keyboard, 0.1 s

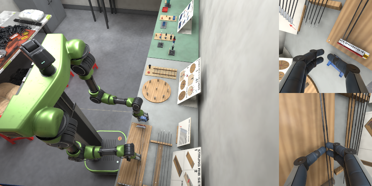R -58 1322 260, 49 87 -7, 86 -50 -12, 0, tips 0 -8 145, 12 9 146, -12 9 146. L 10 1281 576, 54 84 -10, -84 52 -18, 8, tips 0 13 145, 12 -12 146, -12 -12 146. Base. Camera 2178, -3 83 55, 100 3 0

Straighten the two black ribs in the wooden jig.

R> d1 f3
